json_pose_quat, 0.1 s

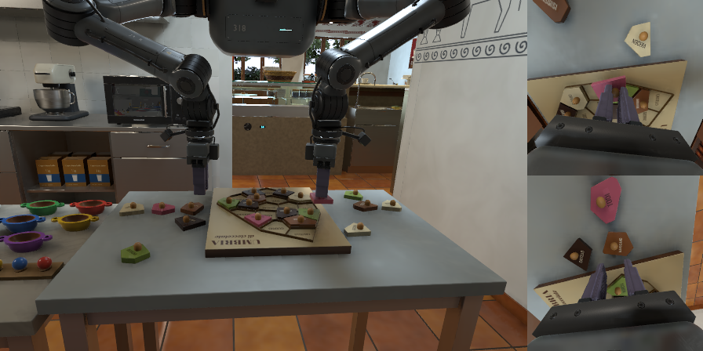R 299 -174 70, 0 0 -100, -100 9 0, 33. L 373 124 86, 0 0 -100, 95 -30 0, 14. Base. Camera 1106 -99 349, -95 10 -29, 10 99 3
{"right": {"position": [0.299, -0.174, 0.070], "rotation": [0.000, -0.675, 0.738, -0.002], "gripper": 0.033}, "left": {"position": [0.373, 0.124, 0.086], "rotation": [0.001, 0.807, 0.590, 0.001], "gripper": 0.014}, "base": [0.000, 0.000, 0.000]}

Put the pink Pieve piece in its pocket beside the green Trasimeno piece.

{"right": {"position": [0.296, -0.192, 0.066], "rotation": [0.000, -0.671, 0.741, -0.002]}, "left": {"position": [0.343, 0.107, 0.081], "rotation": [0.000, 0.829, 0.559, -0.001], "gripper": 0.010}}
